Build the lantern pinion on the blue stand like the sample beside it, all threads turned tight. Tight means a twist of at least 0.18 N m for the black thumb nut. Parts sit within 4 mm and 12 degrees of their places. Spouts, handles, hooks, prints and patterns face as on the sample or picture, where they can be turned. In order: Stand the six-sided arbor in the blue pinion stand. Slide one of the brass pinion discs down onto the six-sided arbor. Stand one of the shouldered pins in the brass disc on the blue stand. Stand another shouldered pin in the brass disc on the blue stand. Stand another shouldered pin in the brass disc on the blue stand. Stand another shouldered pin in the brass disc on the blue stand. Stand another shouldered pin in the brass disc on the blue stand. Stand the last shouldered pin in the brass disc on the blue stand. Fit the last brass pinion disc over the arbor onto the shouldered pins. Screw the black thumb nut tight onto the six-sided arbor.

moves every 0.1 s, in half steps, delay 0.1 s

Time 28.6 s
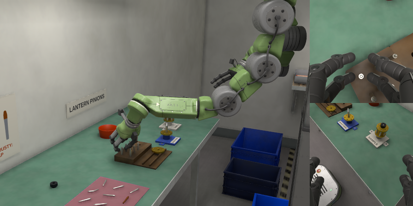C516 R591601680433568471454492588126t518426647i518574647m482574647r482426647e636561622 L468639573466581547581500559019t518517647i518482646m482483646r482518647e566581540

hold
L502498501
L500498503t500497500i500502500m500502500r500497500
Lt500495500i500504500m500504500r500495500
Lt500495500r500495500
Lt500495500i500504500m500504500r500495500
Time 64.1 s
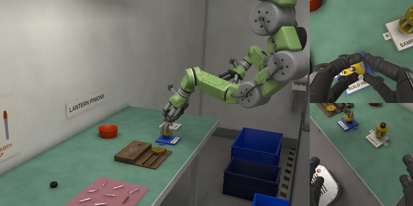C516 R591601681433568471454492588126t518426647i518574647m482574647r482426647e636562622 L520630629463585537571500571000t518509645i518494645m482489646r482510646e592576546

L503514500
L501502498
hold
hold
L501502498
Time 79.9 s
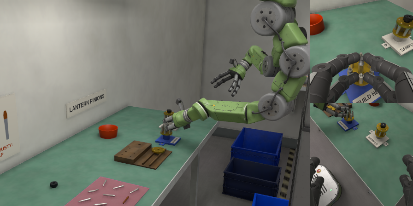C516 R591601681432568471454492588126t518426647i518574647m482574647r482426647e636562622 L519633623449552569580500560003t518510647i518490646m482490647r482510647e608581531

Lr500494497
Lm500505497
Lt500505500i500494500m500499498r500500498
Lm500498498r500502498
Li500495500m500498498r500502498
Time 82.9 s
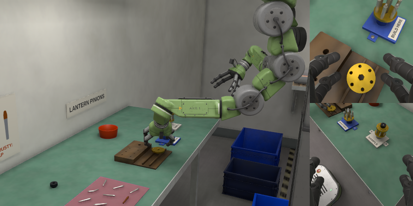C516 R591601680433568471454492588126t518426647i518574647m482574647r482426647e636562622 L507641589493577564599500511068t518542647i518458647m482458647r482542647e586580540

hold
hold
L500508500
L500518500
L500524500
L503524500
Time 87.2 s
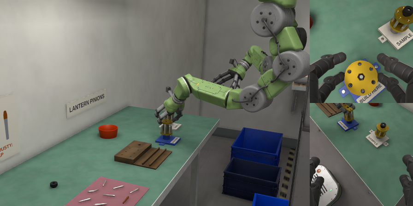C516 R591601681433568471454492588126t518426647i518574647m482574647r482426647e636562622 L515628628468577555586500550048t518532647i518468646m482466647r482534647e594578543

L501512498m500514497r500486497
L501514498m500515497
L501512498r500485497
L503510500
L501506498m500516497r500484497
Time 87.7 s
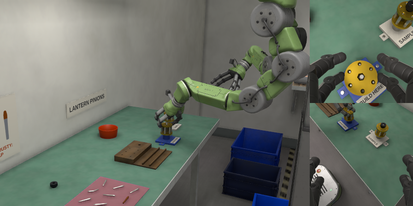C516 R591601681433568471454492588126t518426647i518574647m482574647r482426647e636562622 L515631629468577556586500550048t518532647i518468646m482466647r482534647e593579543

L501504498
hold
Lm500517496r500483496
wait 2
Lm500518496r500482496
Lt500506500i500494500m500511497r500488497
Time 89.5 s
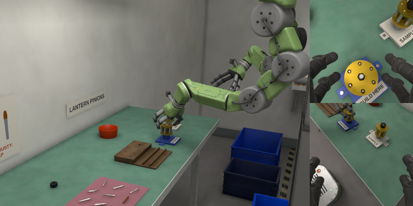C516 R591601681433568471454492588126t518426647i518574647m482574647r482426647e636562622 L515632629468577555586500550074t518545647i518455646m482456647r482544647e593579543

L501484498
L501478498
L501466498
L501452498
L501448498
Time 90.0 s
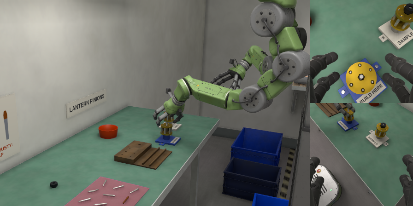C516 R591601681433568471454492588126t518426647i518574647m482574647r482426647e636562622 L515626628468577556586500550074t518545647i518455646m482455647r482545647e594577543

L500458500
L501476498
hold
hold
hold
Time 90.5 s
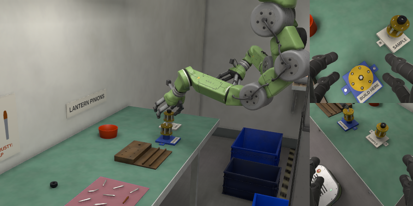C516 R591601681433568471454492588126t518426647i518574647m482574647r482426647e636562622 L515619628468577555586500550074t518545647i518455646m482455647r482545647e594576543

B501503498
B506510493
B514521485
L496500495500502500500 B522532476
B529541469
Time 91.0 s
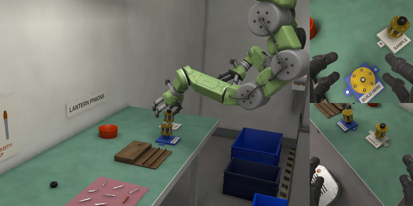C516 R590601678431567473457492590126t518426647i518574647m482574647r482426647e630562616 L512618629470577557589501546074t518545647i518455646m482455647r482545647e585576539

B533548465
B536552462
B537553461
B537551461
B534548464
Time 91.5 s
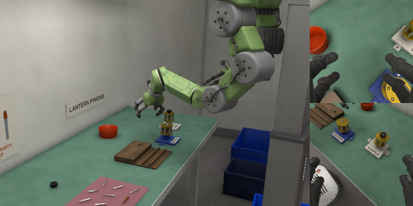C516 R572601665428568484471492595126t518426647i518574647m482574647r482426647e608562601 L488619628480577561595500532074t518545647i518455646m482455647r482545647e552576530

B529542468
B523534475
B517524482
B509513490
hold
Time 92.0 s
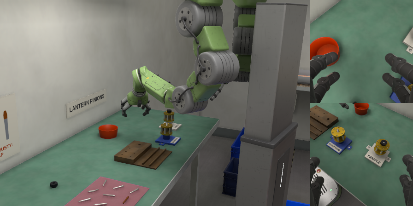C516 R564601660428568489478492597126t518426647i518574647m482574647r482426647e593562592 L478619629484577562597499525074t518545647i518455646m482455647r482545647e532576527

hold
hold
hold
L494502498
hold
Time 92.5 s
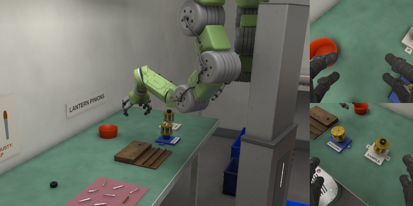C516 R566601661427568489478492597126t518426647i518574647m482574647r482426647e594562592 L479619630484577562597500526074t518545647i518455646m482455647r482545647e532576527

hold
hold
hold
hold
L496500489498500499500t500495500i500506500m500505500r500495500
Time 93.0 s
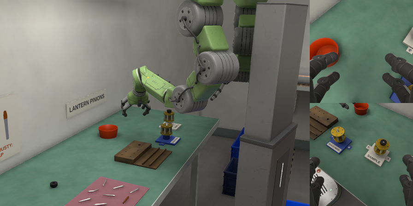C516 R565601661427568489478492597126t518426647i518574647m482574647r482426647e593562592 L479619630484577562597500526074t518545647i518455646m482455647r482545647e532576527

L487504478496498499500t500489500i500511500m500511500r500489500
L474510458494498498500t500488500i500512500m500512500r500488500
L463512442491498498500t500488500i500512500m500512500r500488500
L459514432488496496500t500499500i500502500m500502500r500498500
L458516426487496498500t500495499i500507499m500508499r500492499
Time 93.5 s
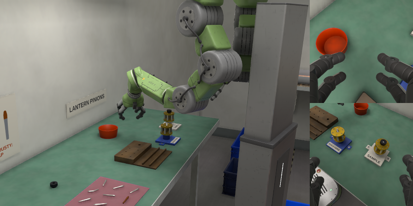C516 R565601660427568489478492597126t518426647i518574647m482574647r482426647e594562592 L471622618484581556596500527047t518531647i518468647m482468647r482532647e532575525

L456516425487496498500t500497500i500502500m500503500r500497500
L456516422487496498500t500495500i500505500m500505500r500495500
L456516422485496496500t500499500i500502500m500502500r500498500
L456516422486496495500t500494499i500509499m500510498r500490498
L456516422488496496500t500499500i500501500m500501500r500498500
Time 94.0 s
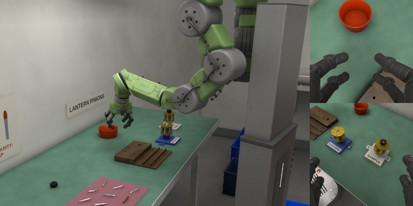C516 R565601660427568489478492597126t518426647i518574647m482574647r482426647e594562592 L459627596486588545595499531035t518526646i518475646m482476646r482524646e532574525

L456516422487496498500t500494499i500507499m500507499r500493499
L457516421485496496500t500502501i500498501m500497501r500503501
L457516421485496496500
L458516419487496498500
L458516419488496496500t500501500
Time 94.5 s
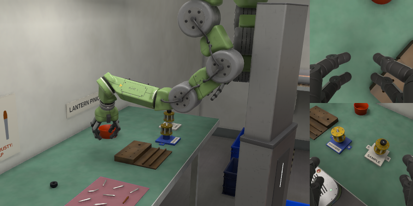C516 R565601660427568489478492597126t518426647i518574647m482574647r482426647e594562592 L448631577487593536594500533036t518526647i518474647m482475647r482525647e527574525

L458516419486496495500
L460516420485496496500r500501500
L461516418485496496500
L462516417488496496500
L462516417488496496500
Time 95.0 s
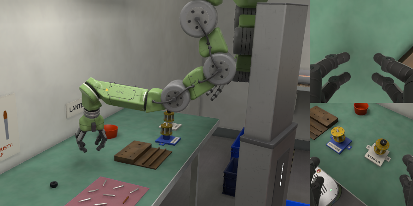C516 R565601660427568489478492597126t518426647i518574647m482574647r482426647e594562592 L437636553491597524593499537036t518526647i518474647m482474647r482526647e519573525

L464516418485496496500
L464514418485496496500
L464516418486496495500
Re500498500 L465516419486496495500e457504488
L467516420488496496500
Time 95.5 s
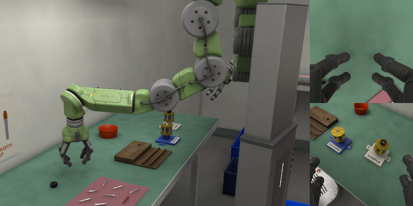C516 R565601660427568489478492597126t518426647i518574647m482574647r482426647e594562592 L428641533495599513592499540036t518526647i518474647m482474647r482526647e508572522

L467516420488496496500
L467514420487496498500
L471514426485496496500
L473512432488496496500
L481508448492498497500
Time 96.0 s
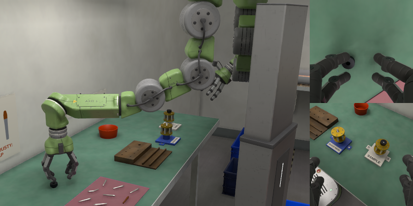C516 R565601660427568489478492597126t518426647i518574647m482574647r482426647e594562592 L419645511500600502590499543036t518526647i518474647m482474647r482526647e496571518

L490506467494498498500
L496502485
L501498496
hold
hold
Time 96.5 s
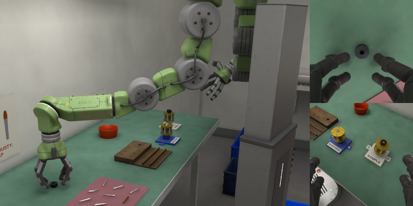C516 R565601660427568489478492597126t518426647i518574647m482574647r482426647e593562592 L418646508500600500590499544036t518526647i518474647m482474647r482526647e493570517

hold
hold
L502498501
L503498502
L503498502
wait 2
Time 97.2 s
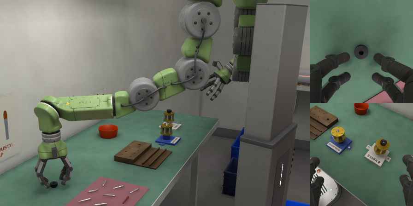C516 R565601660427568489478492597126t518426647i518574647m482574647r482426647e593562592 L418646508500600500590500544036t518526647i518474647m482474647r482526647e493570517

L500504500
L499508502
L500516503
L502520501
L502518501
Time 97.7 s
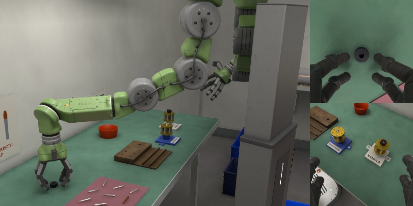C516 R565601660427568489478492597126t518426647i518574647m482574647r482426647e594562592 L417650509501600500590499544036t518526647i518474647m482474647r482526647e492571517

L503510500t500497500i500503500m500503500r500497500
L503504500t500491500i500509500m500509500r500491500
Lt500488500i500512500m500512500r500488500
Lt500497499i500505499m500504499r500496499
Lt500494498i500509497m500509497r500491497
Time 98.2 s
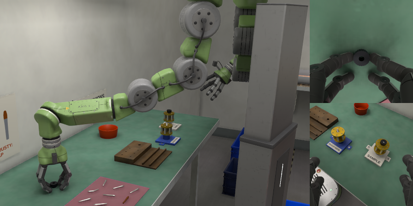C516 R565601660427568489478492597126t518426647i518574647m482574647r482426647e593562592 L417651509500600500590500544022t518519647i518481647m482483646r482517646e492571517

Li500509496
L500496500t500493498i500509497m500507498r500493498
L500484500
L503466500
L503442500
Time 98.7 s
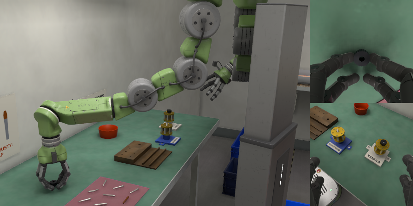C516 R565601660427568489478492597126t518426647i518574647m482574647r482426647e593562592 L417648509500600500590500544020t518518646i518482646m482490644r482510644e493570517

L503422500
L502410504
L507410510
L517424530
L529444552500498500500
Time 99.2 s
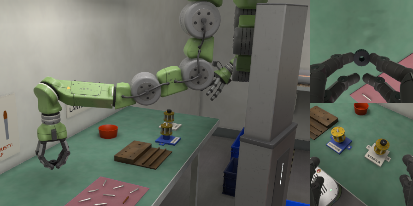C516 R565601660427568489478492597126t518426647i518574647m482574647r482426647e594562592 L419627512500600500590500544020t518518646i518482646m482490644r482510644e496564518

L541470573500496500500
L549488584
L557496590501496498500
L559498594501496498500
L564500595501496498500
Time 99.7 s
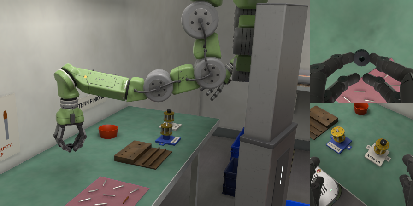C516 R565601660427568489478492597126t518426647i518574647m482574647r482426647e594562592 L431623533499600500588501547020t518518646i518482646m482490644r482510644e508564525

L565500596501496498500
L569500599501496498500
L573500599501496498500
L577500600501494498500
L581500603
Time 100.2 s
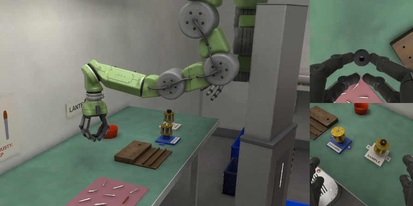C516 R565601660427568489478492597126t518426647i518574647m482574647r482426647e594562592 L451623562500600499586501551020t518518646i518482646m482490644r482510644e520563529

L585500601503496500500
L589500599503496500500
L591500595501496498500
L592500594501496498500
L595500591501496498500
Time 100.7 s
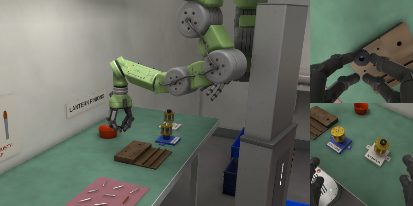C516 R565601660427568489478492597126t518426647i518574647m482574647r482426647e594562592 L472623585499600499585501553020t518518646i518482646m482490644r482510644e526561531

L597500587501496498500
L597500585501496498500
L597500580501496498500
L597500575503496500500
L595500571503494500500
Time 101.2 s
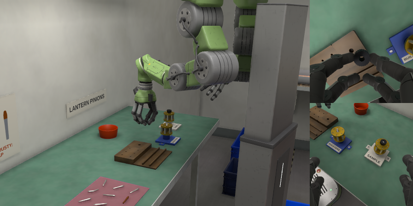C516 R565601661427568489478492597126t518426647i518574647m482574647r482426647e594562592 L499623609499600499582501557019t518518646i518482646m482490644r482510644e529558537

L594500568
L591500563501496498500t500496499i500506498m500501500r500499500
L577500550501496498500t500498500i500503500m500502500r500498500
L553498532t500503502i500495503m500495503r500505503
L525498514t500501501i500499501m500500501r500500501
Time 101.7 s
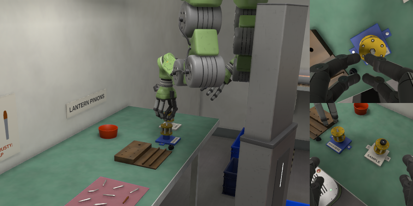C516 R566601661427568489478492597126t518426647i518574647m482574647r482426647e594562592 L517623622499600499581501559006t518512645i518490644m482491644r482510644e531557546

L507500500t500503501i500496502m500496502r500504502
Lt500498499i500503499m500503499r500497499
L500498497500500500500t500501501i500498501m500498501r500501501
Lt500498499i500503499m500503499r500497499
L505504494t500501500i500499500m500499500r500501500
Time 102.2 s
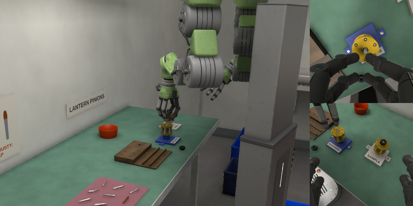C516 R565601660427568489478492597126t518426647i518574647m482574647r482426647e594562592 L518623622499600500581501559009t518514646i518488646m482489646r482511646e532556546

L509510484500502500500t500506500i500493500m500493500r500507500
L519522472500506500500t500512501i500486501m500485501r500514501
L528534456500508500500t500512501i500486501m500485501r500515501
L535542446501510498500r500510501
L539546442501510498500
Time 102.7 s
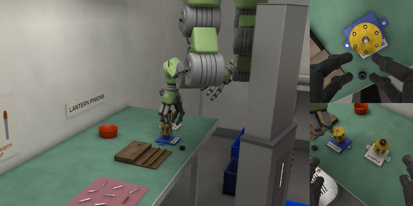C516 R565601661427568489478492597126t518426647i518574647m482574647r482426647e594562592 L524630614500600500584500555034t518525647i518476646m482475646r482525646e534559538

L540548440500510500500
L540548440500510500500
L537546443500510500500
L536544445501510498500
L528536456501508498500
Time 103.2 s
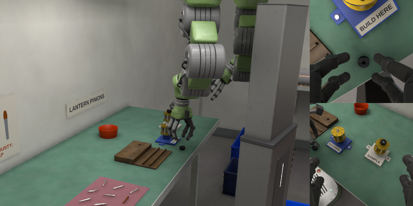C516 R566601660427568489478492597126t518426647i518574647m482574647r482426647e594562592 L534643599500600500588500547036t518526647i518474646m482474646r482526647e536562524

L519524472
L511512486498502499500
hold
Le501540488
Le500540487
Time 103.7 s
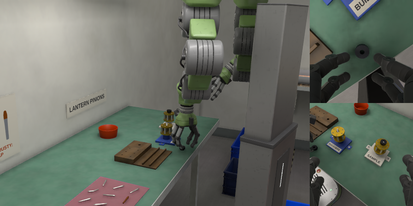C516 R566601660427568489478492597126t518426647i518574647m482574647r482426647e594562592 L536646595500600500589500545036t518526647i518474646m482474646r482526647e536564521

hold
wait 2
L499504502
L499508504
L500516503
L500522500
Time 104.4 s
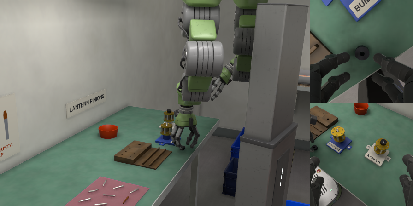C516 R566601660427568489478492597126t518426647i518574647m482574647r482426647e594562592 L536647596500600500589500545036t518526647i518474646m482474646r482526647e536565522

L500520497
L500512500t500497500i500502500m500502500r500497500
Lt500492500i500508500m500508500r500491500e500516493
Lt500488500i500512500m500512500r500488500e499516492
Lt500492500i500508500m500508500r500496500
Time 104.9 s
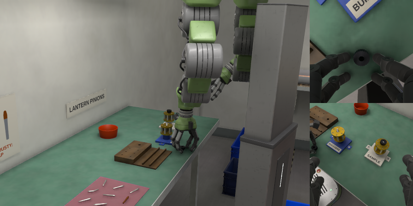C516 R566601660427568489478492597126t518426647i518574647m482574647r482426647e594562592 L536651596500600500589500545028t518522647i518478646m482477647r482521647e536567522

Lt500497499i500505499m500505499r500495498
L500500497t500496497i500508496m500505497r500494497
L500498497
L498486499t500492498i500510497m500506498r500493498
L500468500i500509498
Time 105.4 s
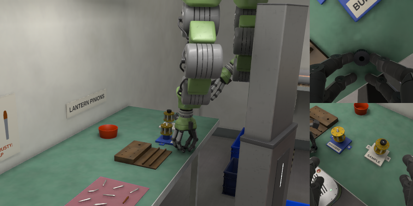C516 R566601660427568489478492597126t518426647i518574647m482574647r482426647e594562592 L536650596500600500589500545021t518519646i518482646m482488644r482511644e536567522

L501442498
L500422500
L498412503
L493412512500498500500
L478426536500492500500
